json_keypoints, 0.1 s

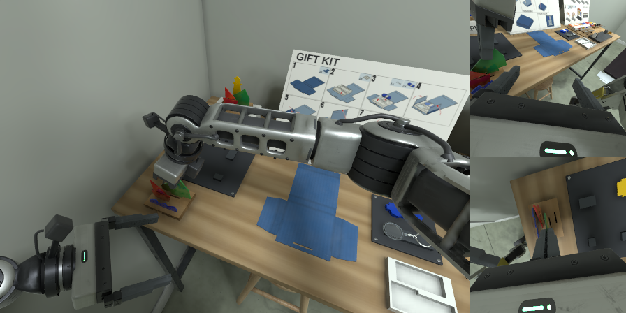R 447 142 93, 13 32 -94, 92 -38 -1, 2. L 287 140 109, 38 -86 -35, -92 -39 -5, 106. Base. Head 0 46. Camera 120 0 516, 69 0 -72, 1 -100 0
{"right": {"points": [431.8, 103.2, 206.2, 436.5, 145.8, 93.5, 457.1, 137.3, 93.4]}, "left": {"points": [241.1, 242.8, 151.3, 228.8, 115.5, 106.3, 344.7, 164.6, 112.4]}, "base": [0.0, 0.0, 0.000], "head": [0.005, 0.806]}

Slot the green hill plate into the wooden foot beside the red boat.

{"right": {"points": [437.6, 110.8, 196.3, 444.1, 153.1, 83.8, 462.6, 145.6, 83.8]}, "left": {"points": [241.1, 242.8, 151.3, 228.8, 115.6, 106.3, 344.8, 164.6, 112.4]}, "base": [-0.2, 0.0, 0.000], "head": [0.006, 0.804]}
